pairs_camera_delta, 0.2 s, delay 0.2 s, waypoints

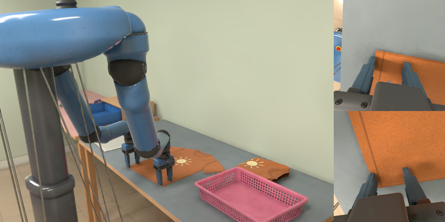R -10 341 1633, 6 97 25, 79 -20 58, 50. L -189 291 1848, 6 96 26, 79 -20 58, 51. Base. Camera 759, -6 -97 -25

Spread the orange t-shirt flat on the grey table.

R: position x=+0 y=+3 z=+0 rotation rx=+0.1 ry=+0.5 rz=+0.3 grip=+1 | L: position x=+4 y=+5 z=+4 rotation rx=+0.1 ry=+0.3 rz=+0.0 grip=-3
